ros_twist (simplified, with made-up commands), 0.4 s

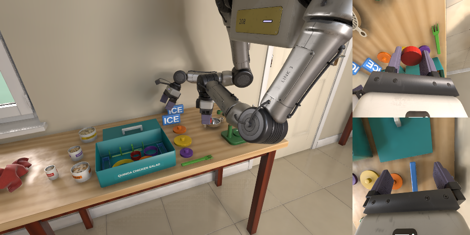R 303 -412 136, 53 -1 -85, 3 -100 3, 94. L 181 -131 153, 0 0 -100, 54 84 0, 43. Base. Camera 524 566 568, -24 -85 -46, -95 30 -5

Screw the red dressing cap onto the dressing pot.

right_twist: {linear: {x: 0.000, y: 0.000, z: 0.000}, angular: {x: 0.00, y: 0.00, z: 0.00}}
right_gripper: {position: 0.094}
left_twist: {linear: {x: 0.000, y: 0.000, z: 0.000}, angular: {x: 0.00, y: 0.00, z: 0.00}}
left_gripper: {position: 0.034}
cmd_vel: {linear: {x: 0.212, y: 0.006}, angular: {z: -0.405}}
